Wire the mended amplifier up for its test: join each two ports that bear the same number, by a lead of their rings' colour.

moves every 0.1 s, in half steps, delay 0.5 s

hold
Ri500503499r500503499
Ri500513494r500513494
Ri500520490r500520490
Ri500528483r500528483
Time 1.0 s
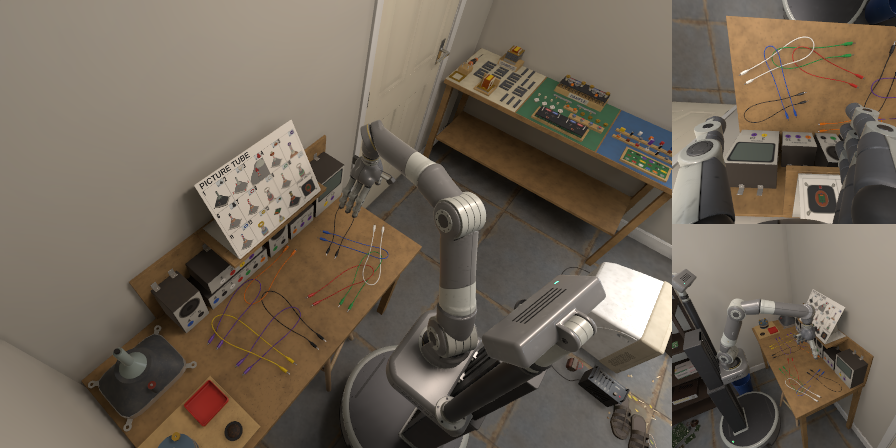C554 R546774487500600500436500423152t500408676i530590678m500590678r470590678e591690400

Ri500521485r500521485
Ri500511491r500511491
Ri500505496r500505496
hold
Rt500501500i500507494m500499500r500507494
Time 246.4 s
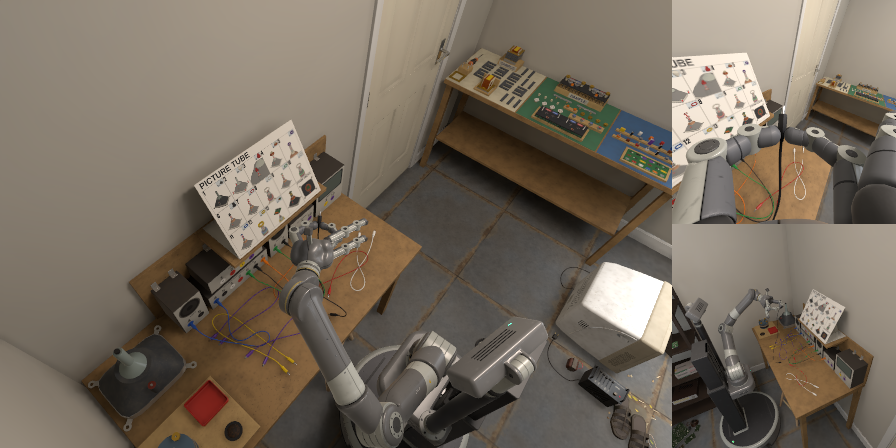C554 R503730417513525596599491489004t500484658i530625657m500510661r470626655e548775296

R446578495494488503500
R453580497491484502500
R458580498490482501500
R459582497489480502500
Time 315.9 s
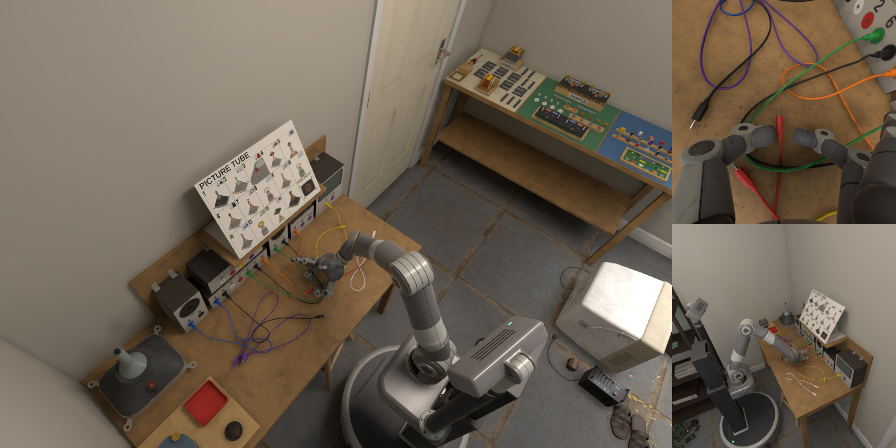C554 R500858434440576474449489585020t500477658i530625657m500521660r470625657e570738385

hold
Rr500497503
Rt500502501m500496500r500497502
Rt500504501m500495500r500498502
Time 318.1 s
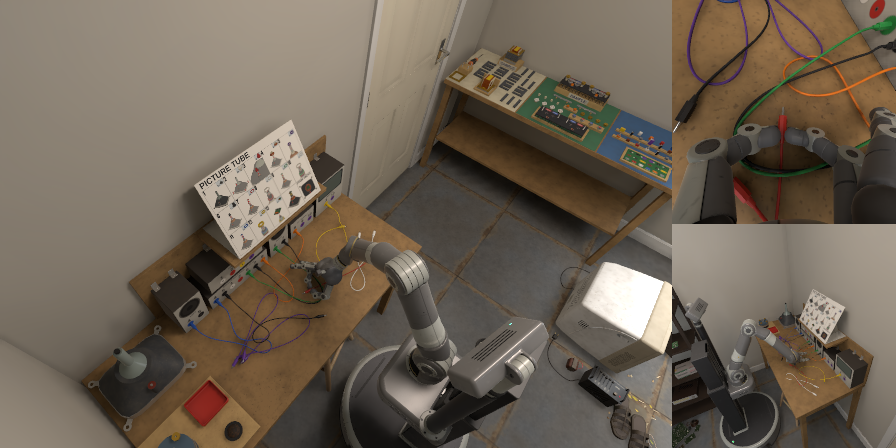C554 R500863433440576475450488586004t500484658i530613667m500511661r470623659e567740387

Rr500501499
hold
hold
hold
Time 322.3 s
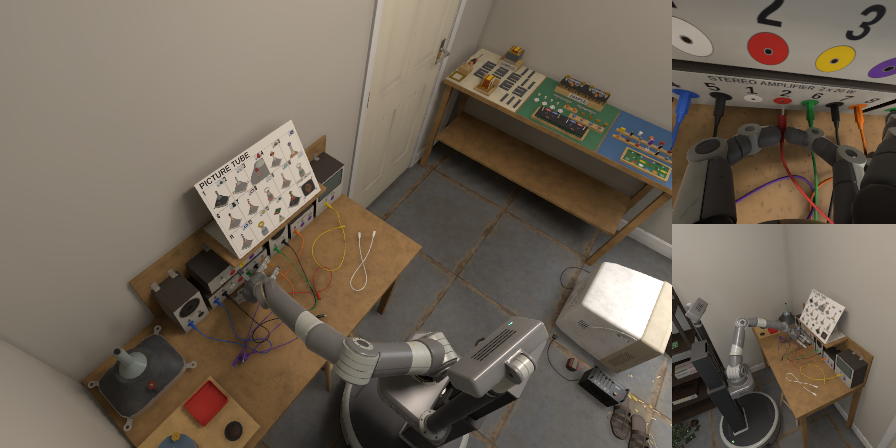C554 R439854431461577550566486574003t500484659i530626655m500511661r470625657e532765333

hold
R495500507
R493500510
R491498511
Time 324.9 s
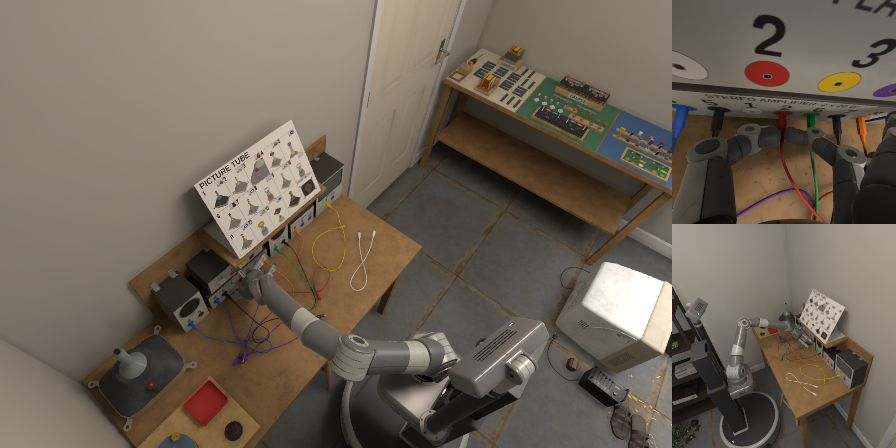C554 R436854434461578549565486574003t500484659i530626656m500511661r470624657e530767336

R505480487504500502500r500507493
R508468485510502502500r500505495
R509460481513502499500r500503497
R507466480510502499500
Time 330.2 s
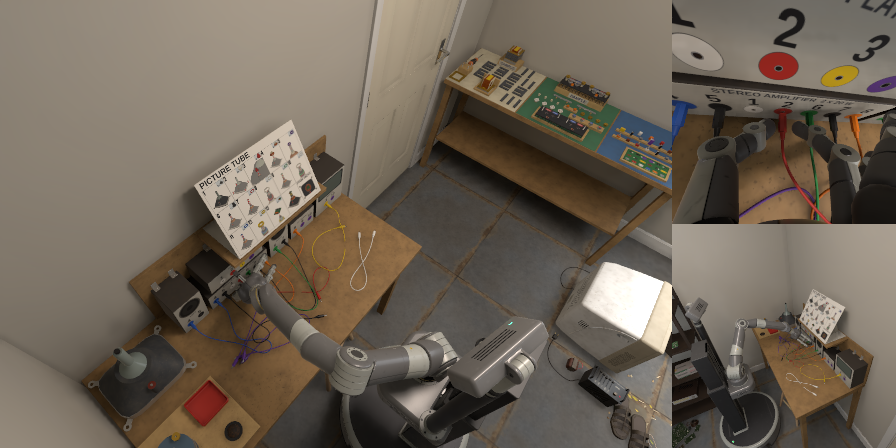C554 R436853433461572557567479572021t500476676i530625657m500521678r470623658e530771328

Rt500501500m500494500
Rt500502499m500498499
Rt500515493i500497503m500479489r500501499
Rt500528485i500493506m500461475r500498502
Rt500537478i500493506m500450463r500494505
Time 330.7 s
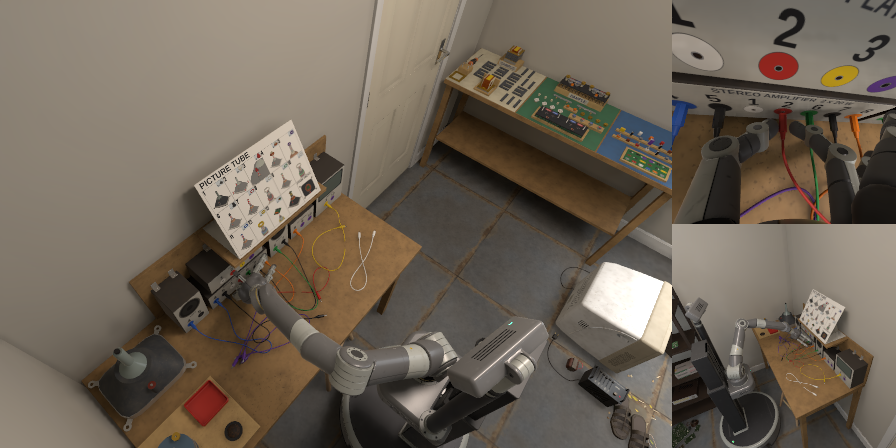C554 R436853433461572557567479572012t500481676i530625657m500516678r470622659e530771328

R501498499t500535479i500492506r500492506
Ri500492506r500492506
Rt500534480i500492506r500493505
Ri500492505r500493505
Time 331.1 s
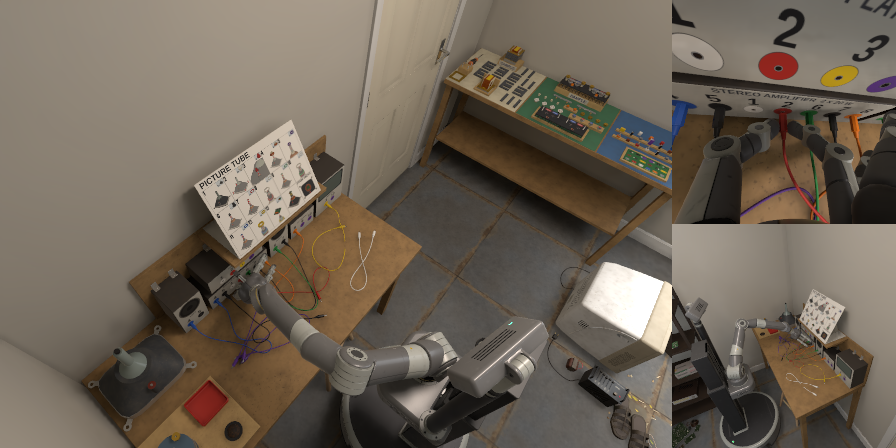C554 R436853433461572557567479572007t500483676i530624657m500513678r470621660e530771328

Ri500492505r500494504
Ri500492505r500497502
Ri500492504
hold
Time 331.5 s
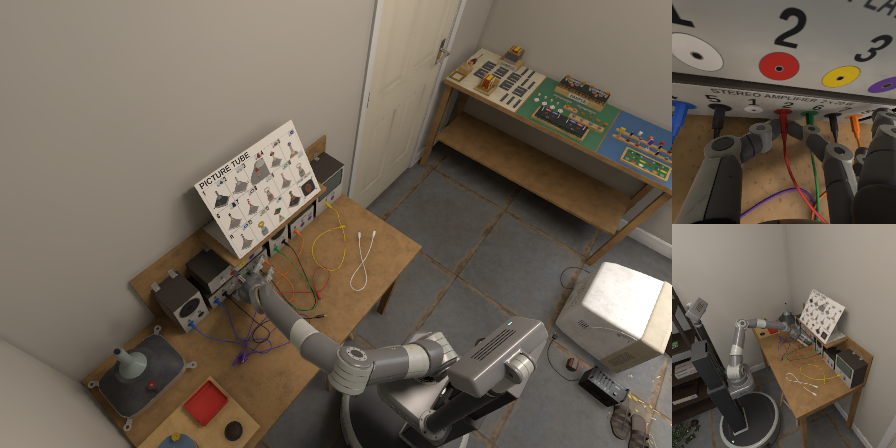C554 R436853433461572557567479572004t500485675i530615665m500512677r470613667e529771328

hold
Ri500494503r500499500
hold
Ri500494503r500498501
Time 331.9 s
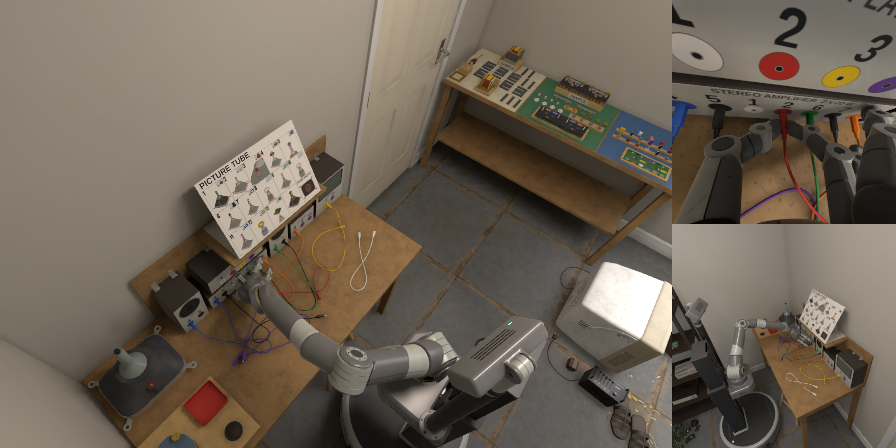C554 R436853433461572557567479572004t500485675i530606671m500512677r470607671e529771328

Rr500496502
hold
Ri500508496r500509494
R501498499500498500500i500520487r500520486
Ri500521486r500520485
Ri500520485r500515488
Ri500514488
Ri500507494
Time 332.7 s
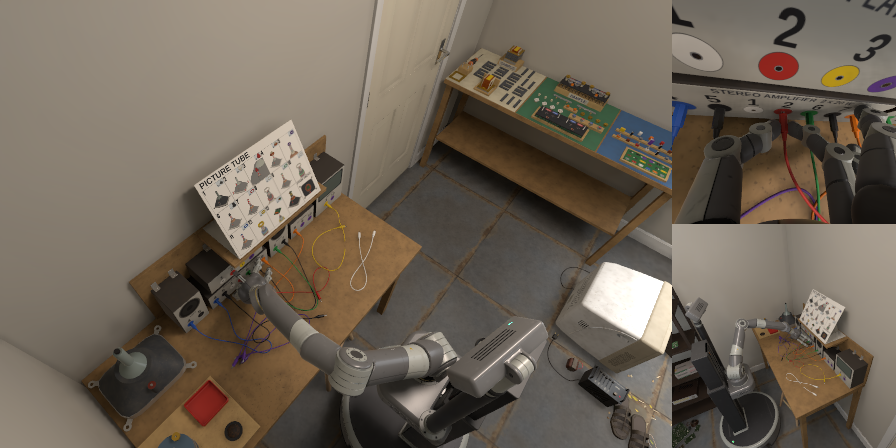C554 R436853433461572557567479571004t500485675i530599674m500512677r470602673e529771328

Ri500501499
hold
hold
hold
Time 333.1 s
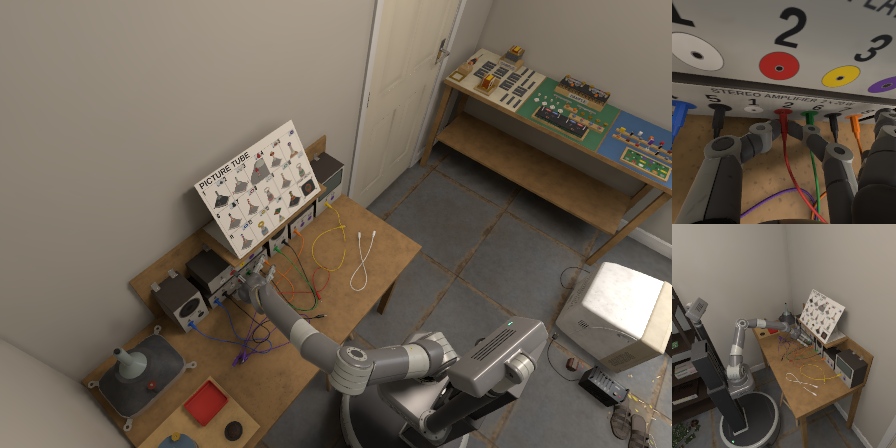C554 R436853433461572557566479572004t500485675i530621660m500513677r470622659e530771328

R498496504
R494496508
R491496511
R490496512
R490496512
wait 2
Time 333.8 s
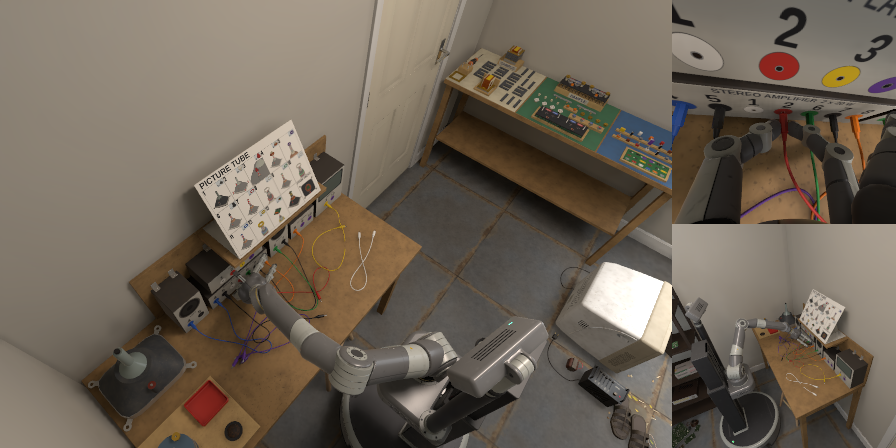C554 R436853433461572557566479572004t500485675i530626656m500513677r470626655e529771328

R490496512
R488496514
hold
R488496516
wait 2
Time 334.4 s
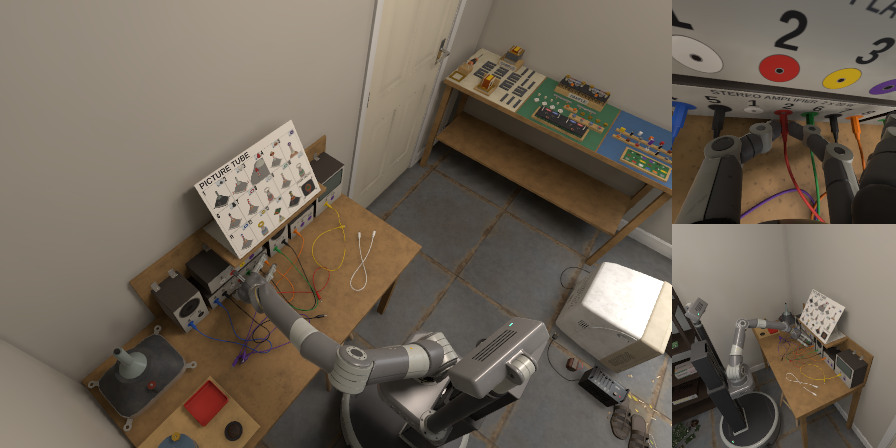C554 R436853433461573557566479572004t500486674i530626656m500513677r470626655e529771329

hold
hold
R487496515
R485494516
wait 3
R485494519
hold
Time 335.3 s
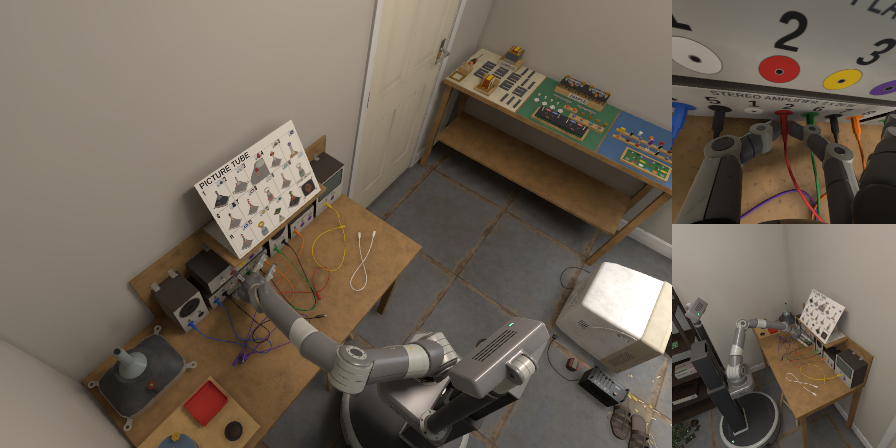C554 R436854433461573556566479572004t500486674i530626656m500513677r470626655e529771329

R485494519
hold
R485494519
hold
hold
R485494519
R484494521
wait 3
R484492521
R482492522
hold
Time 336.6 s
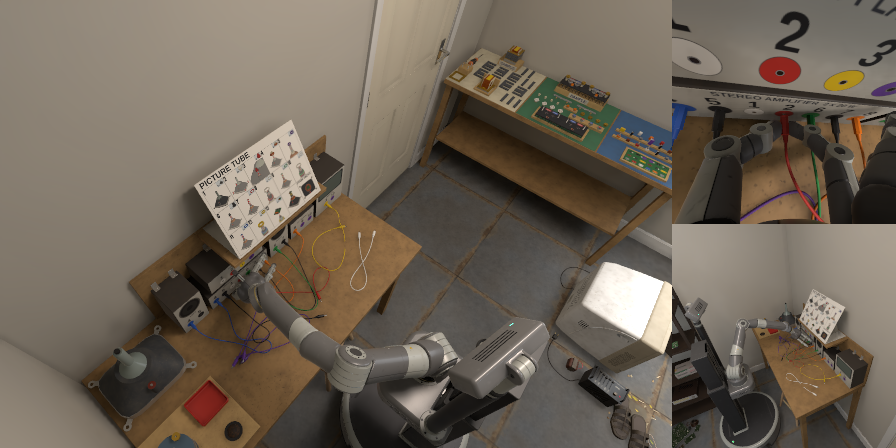C554 R435854434461573556566479572003t500487673i530626656m500513677r470626655e528771330

R482490522
hold
hold
hold
R484488521
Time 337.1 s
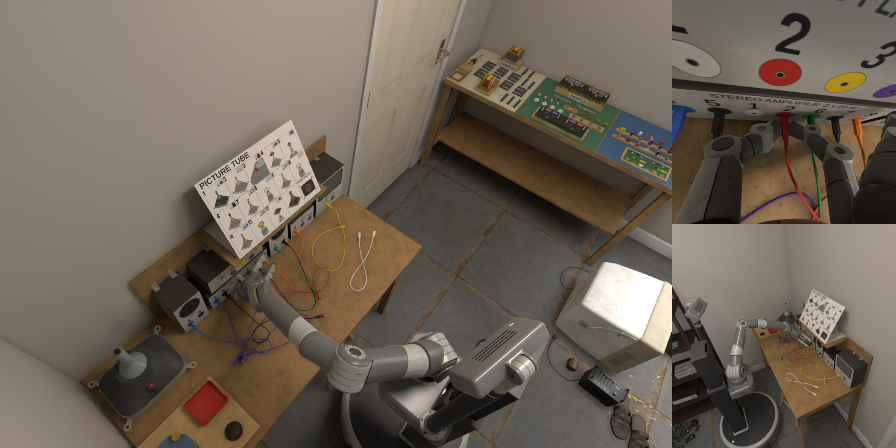C554 R435854434462573556566479572003t500487673i530626656m500513677r470626655e528772330

R482488522
R482486522
hold
hold
R491488514t500517492m500472485
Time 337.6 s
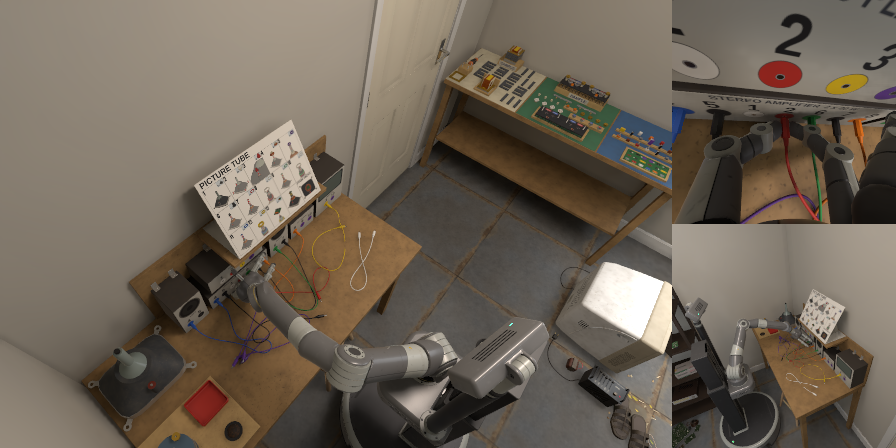C554 R435854434462573556566479572003t500487673i530626656m500513677r470626655e528772330

R494494508t500499500m500499500
R498498504t500499500m500501500
R500500503t500497500m500502500
R500500503t500497500m500502499
R501500501t500497500m500502500
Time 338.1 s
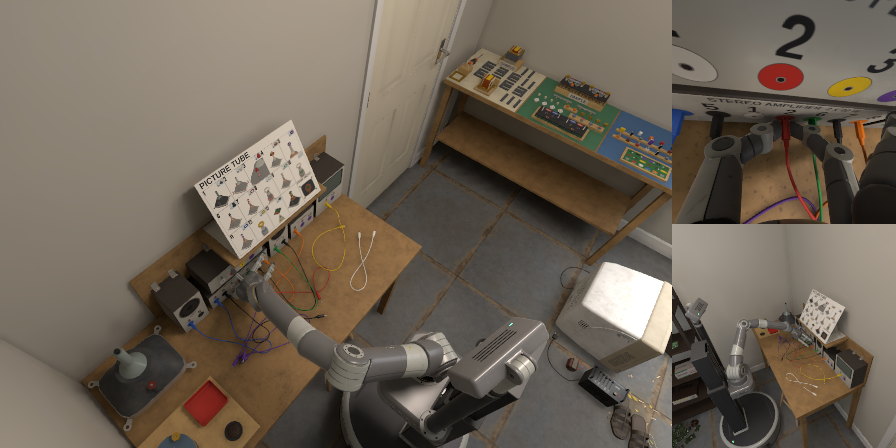C554 R434855435462573556566479572002t500488673i530626656m500513677r470626655e527772331

R503496500t500497500m500503500
R506494495t500497500
R507492493t500499500
R507492493t500499501m500502500
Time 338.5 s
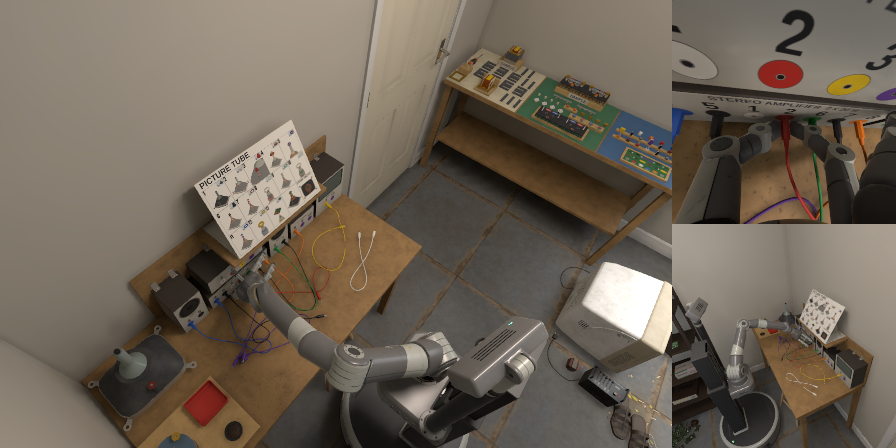C554 R434855435461572557566479572006t500485673i530626656m500515678r470626655e528772330

R506496497t500498502i500499501r500499501
R501498499t500497502m500502500
Rt500497502
Rr500499501
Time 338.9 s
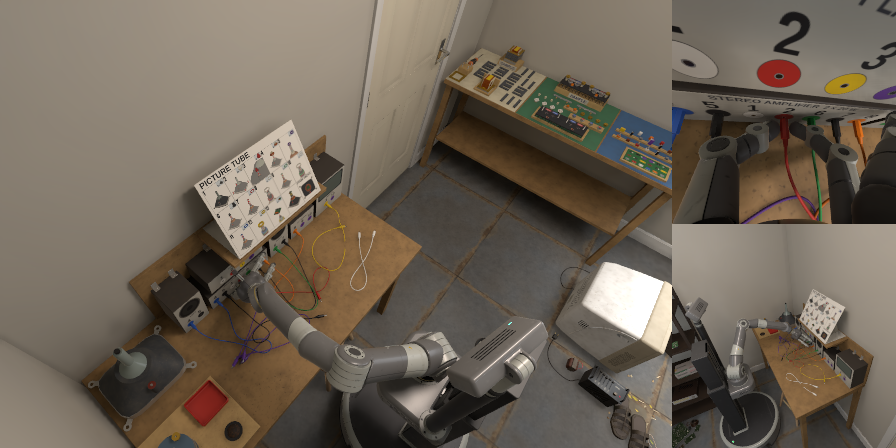C554 R435854434461572557566479572012t500482673i530626656m500518677r470626655e528771329

Rt500498501m500501501
hold
Rt500504500m500497500
Rt500505500m500495500
R500498500m500495500
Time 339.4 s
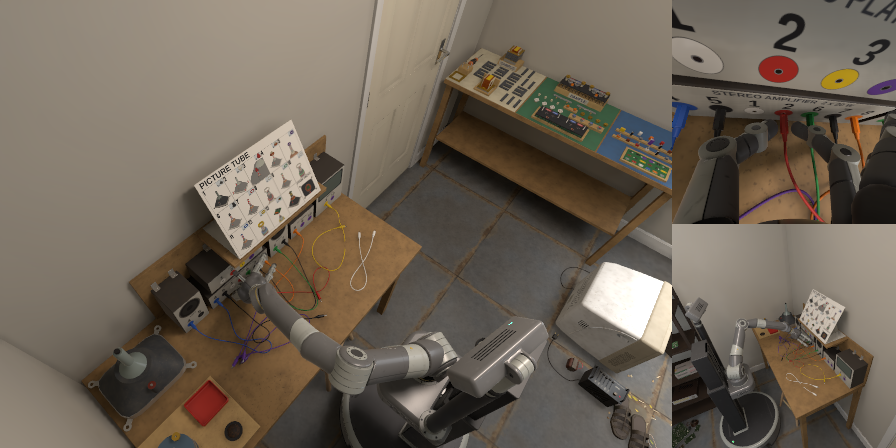C554 R436853433461572557566479572018t500479675i530625656m500520677r470625656e529771328

Rt500505500m500495500
Rt500505500m500495500
Rt500502500m500499500
Rt500512494i500496503m500479490r500498502
Rt500525486i500493506m500460476r500495505
Rt500535479i500493506m500449463r500491508
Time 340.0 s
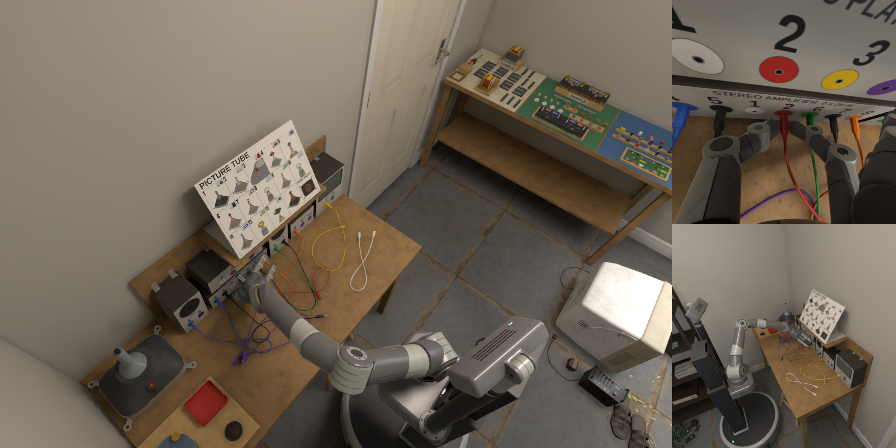C554 R436853433461572557566479572012t500482676i530625656m500517678r470625657e529771328

Rt500533480i500492506r500491507
Rt500533480i500492506m500449464r500492506
Ri500492506r500492506
Ri500492505r500492505
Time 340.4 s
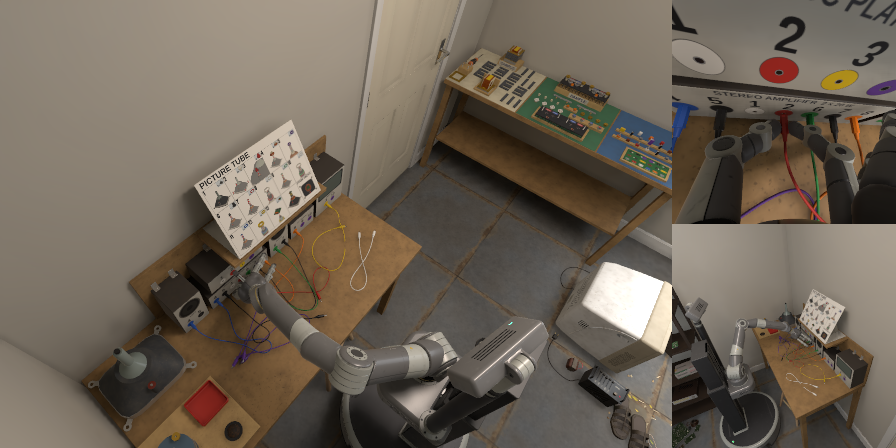C554 R436853433461572557566479572006t500485675i530623658m500514678r470624658e529770328

Ri500492505r500492505
Ri500492505
Ri500492505r500494503
Ri500492505
